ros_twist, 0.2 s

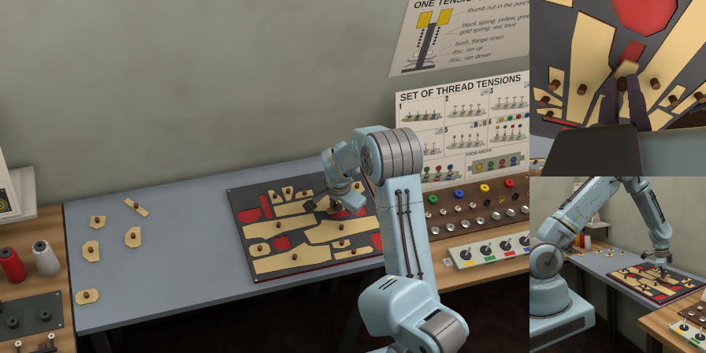R 583 -60 53, 7 -10 -99, -84 -54 0, 10. Base. Camera -252 468 1343, 59 -23 -78, -30 -95 5

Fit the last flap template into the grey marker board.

twist: {linear: {x: -0.009, y: -0.051, z: -0.018}, angular: {x: 0.00, y: -0.01, z: -0.14}}
gripper: {position: 0.000}
cmd_vel: {linear: {x: 0.000, y: 0.000}, angular: {z: 0.00}}
